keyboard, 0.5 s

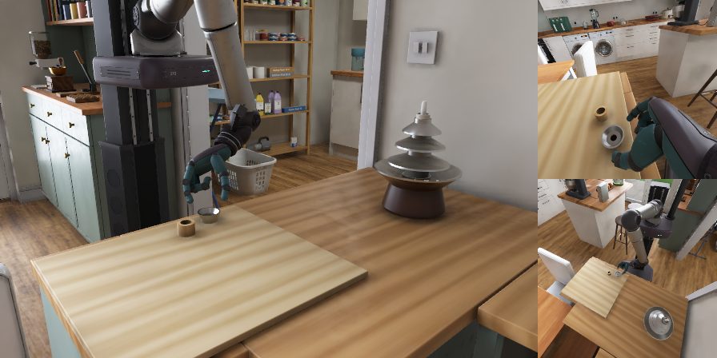R -137 336 913, 15 75 -65, -98 0 -22, 40, tips 15 9 124, 15 84 125, 6 43 74, -10 40 66, -22 39 60. Camera 393, 0 31 95, 100 0 0

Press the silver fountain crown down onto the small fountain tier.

> d4 f24 s21 x9 thumb 0 6 0 index 0 -8 0
